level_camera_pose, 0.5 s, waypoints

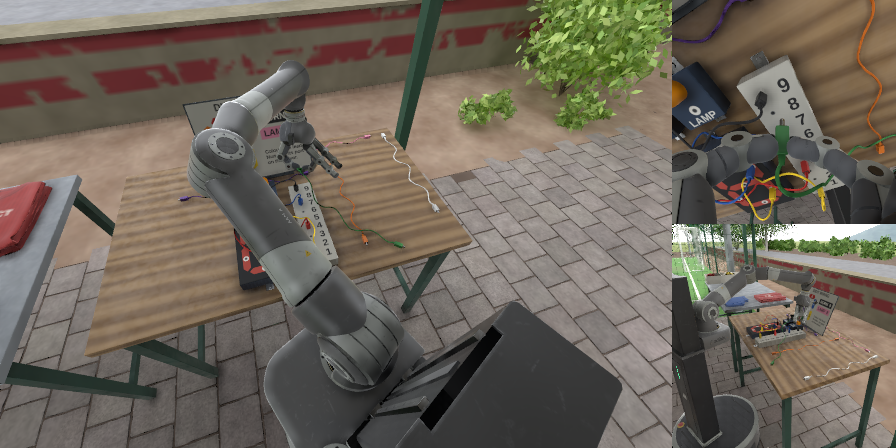R -120 614 700, 2 98 -20, 98 -6 -19, 7, tips 0 -18 157, 30 127 155, 0 13 159, -30 126 156. Base. Head -40 53. Camera 1560, 0 80 60, 100 0 0
R470653425502598480598494481007t500500500i500500500m500500500r500500500 B500500500 E500500

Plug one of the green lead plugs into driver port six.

R470660405513580441599496516000t500521485m500465472
